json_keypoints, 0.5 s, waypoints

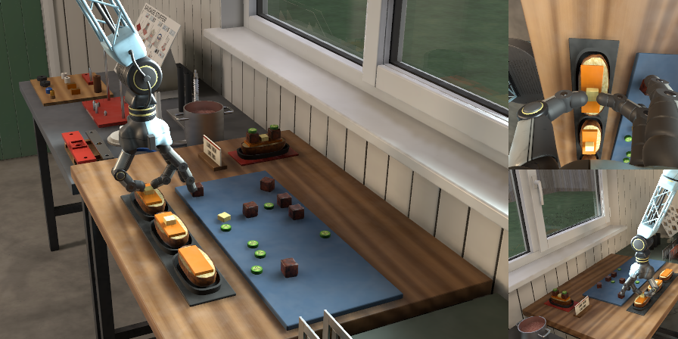R 654 159 58, 2 -1 -100, 100 -9 2, 13, tips 0 -21 158, 30 97 176, 0 16 160, -30 95 176. Base. Camera 126 -1288 800, 44 79 -42, 87 -49 0
{"arm": {"points": [652.1, 160.2, 178.2, 637.8, 160.8, 57.9, 671.2, 157.8, 58.6], "thumb": [0.0, -21.3, 158.3], "index": [30.3, 96.9, 175.8], "middle": [0.0, 15.5, 160.3], "ring": [-30.3, 95.0, 175.9]}, "base": [0.0, 0.0, 0.000]}

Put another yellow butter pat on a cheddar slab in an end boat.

{"arm": {"points": [652.1, 160.8, 174.9, 635.2, 162.2, 54.5, 674.2, 158.2, 55.4], "thumb": [0.0, -24.8, 158.0], "index": [30.3, 97.0, 175.8], "middle": [0.0, 19.3, 160.0], "ring": [-30.3, 95.5, 175.8]}, "base": [-0.1, 0.0, 0.000]}
